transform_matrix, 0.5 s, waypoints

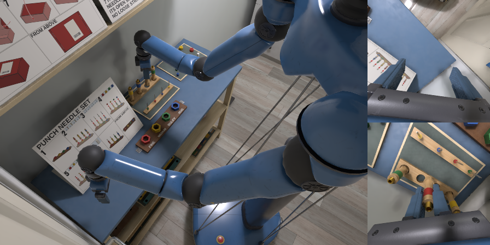R 514 -502 136, 1 -1 -100, -14 99 -1, 21. L 589 111 216, 0 0 -100, 0 100 0, 94. Base. Camera 342 444 1143, -2 -55 -84, -100 -1 3
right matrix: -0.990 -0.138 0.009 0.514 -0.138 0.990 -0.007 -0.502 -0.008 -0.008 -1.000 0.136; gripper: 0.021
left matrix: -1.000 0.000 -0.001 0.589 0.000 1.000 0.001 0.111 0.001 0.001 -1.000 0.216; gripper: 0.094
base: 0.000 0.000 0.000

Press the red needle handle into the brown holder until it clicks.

right matrix: -0.990 -0.139 0.002 0.496 -0.139 0.990 -0.002 -0.350 -0.002 -0.002 -1.000 0.175; gripper: 0.000
left matrix: -1.000 0.000 0.000 0.589 0.000 1.000 0.000 0.112 0.000 0.000 -1.000 0.216
